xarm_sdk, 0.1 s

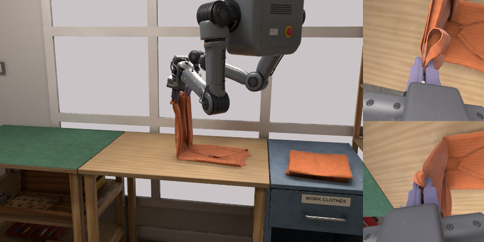R 539 -37 1111, 20 13 -97, -82 -51 -24, 8. L 435 132 1111, 36 -11 -93, -78 -58 -24, 7. Base. Camera -1090 1308 1478, 76 -61 -24, -62 -78 0
right.set_servo_cartesian([539.4, -36.6, 1111.5, -166.0, 0.1, -58.2])
right.set_gripper_position(69)
left.set_servo_cartesian([434.7, 131.5, 1110.6, -165.6, -16.9, -58.0])
left.set_gripper_position(67)
base.move(0.0, 0.0, 0.0)

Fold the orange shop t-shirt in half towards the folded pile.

right.set_servo_cartesian([535.8, -38.6, 1106.2, -165.7, 0.2, -58.2])
right.set_gripper_position(56)
left.set_servo_cartesian([431.2, 129.5, 1105.4, -165.3, -16.3, -58.0])
left.set_gripper_position(57)
